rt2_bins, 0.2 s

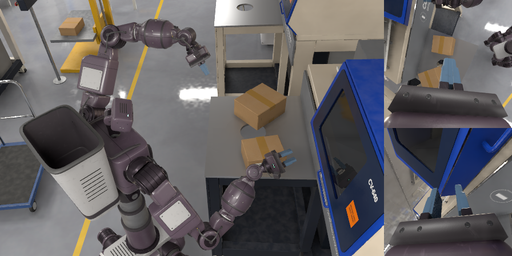R 599 -513 301, 84 -44 31, -3 -62 -78, 30. L 511 -85 578, 8 -60 -80, -75 49 -44, 0. Camera -342 -1117 1500, 43 59 -68, 76 -64 -8

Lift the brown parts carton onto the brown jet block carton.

0 132 142 139 110 140 146 174 156 120 109 112 141 143 254
